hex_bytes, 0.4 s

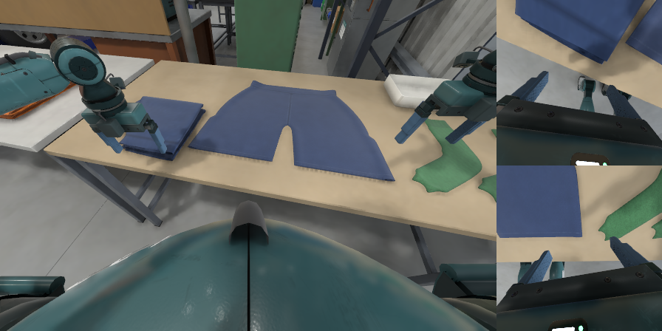R 414 270 297, 0 100 0, 100 0 0, 110. L -288 330 321, 0 100 0, 100 0 -1, 110. Base. Head 0 52. Camera 417, 0 78 62, 100 0 0

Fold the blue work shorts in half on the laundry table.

80080080080080080000080080080080080080000077F4B6944800800
